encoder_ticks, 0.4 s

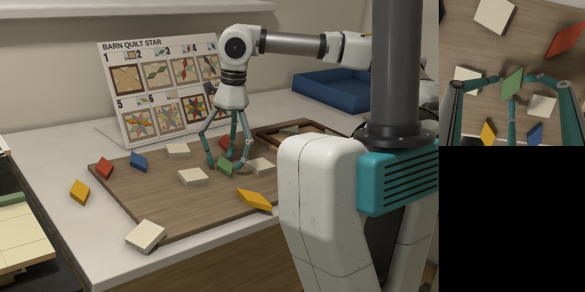R joints 113 45 -96 96 -83 90 -21, 586 -160 819, 0 0 -100, -31 -95 0, 61, tips 0 -36 200, 32 18 200, -32 18 199. Torso joints 179. Base. Camera -221 447 1316, 74 -53 -41, -56 -83 7
3337,2562,951,3139,1099,3069,1804,61,0,-36,200,32,18,200,-32,18,199,179,0,0,2048

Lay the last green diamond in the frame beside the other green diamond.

3330,2563,949,3142,1092,3062,1806,45,0,-26,200,25,15,200,-26,15,199,179,0,0,2048
